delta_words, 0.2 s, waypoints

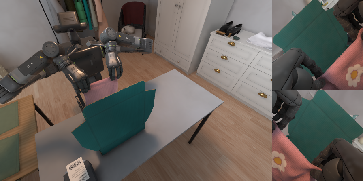R -255 458 476, 14 99 -7, 77 -15 -61, 2, tips 15 32 124, 22 49 125, 2 49 127, -13 47 122, -28 49 109. L -136 458 555, 1 99 -16, -28 16 95, 2, tips 16 -31 124, 21 -48 125, 8 -49 126, -12 -47 121, -28 -49 109. Base. Camera 782, -1 71 71, 100 1 0

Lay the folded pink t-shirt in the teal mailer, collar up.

R left 11 up 15 away 17 tipaway 1 tipleft 2 close 2t503529488i497483493m503490495r500500500l500500500 L left 11 up 15 away 17 tipaway 2 tipleft 1 close 2t502472489i499517492m497510494r500500500l501500500 B500500500
